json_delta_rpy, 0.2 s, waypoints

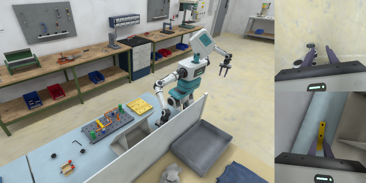R 342 -776 16, 9 -33 -94, -96 -27 0, 24. L 202 469 183, 0 0 -100, 98 17 0, 50. Base. Camera 967 -1471 1147, -67 49 -56, 60 80 -2

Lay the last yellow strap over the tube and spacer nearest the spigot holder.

{"right": {"position": {"x": -4.6, "y": 8.5, "z": 16.5}, "rotation": {"roll": -0.2, "pitch": -0.2, "yaw": 0.3}, "grip": 0.00}, "left": {"position": {"x": -0.1, "y": 0.2, "z": -0.1}}, "base": {"forward": -0.1, "left": 0.0, "turn_left": 0.0}}
